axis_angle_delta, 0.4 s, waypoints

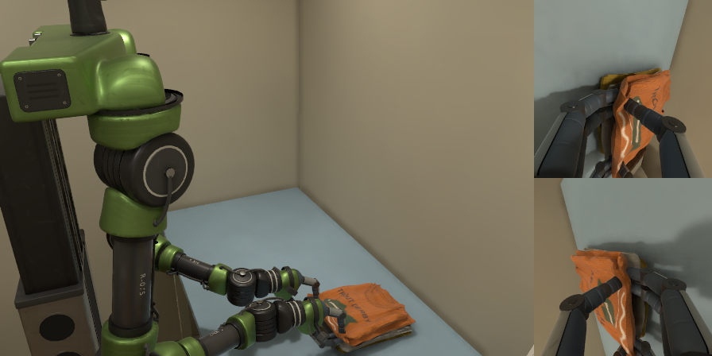R 503 -106 855, 71 1 -70, -70 -3 -71, 3, tips 0 -8 142, 12 12 145, -12 12 145. L 498 36 855, 71 2 -70, 70 2 71, 2, tips 0 8 142, 12 -11 145, -12 -11 145. Base. Camera 43 -937 1693, 29 87 -39, 94 -33 -3

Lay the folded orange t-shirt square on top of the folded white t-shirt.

right position: -0.8 0.0 -0.1; rotation: 0.68 0.73 -0.05 0.7; gripper: 0.0; thumb: 0.0 1.9 -1.0; index: 0.0 -1.7 -0.7; middle: 0.0 -1.8 -0.8
left position: -0.8 0.0 0.0; rotation: -0.09 1.00 -0.02 0.4; gripper: 0.0; thumb: 0.0 -2.0 -1.1; index: 0.0 1.8 -0.8; middle: 0.0 1.7 -0.7
base: 0.0 0.0 0.0
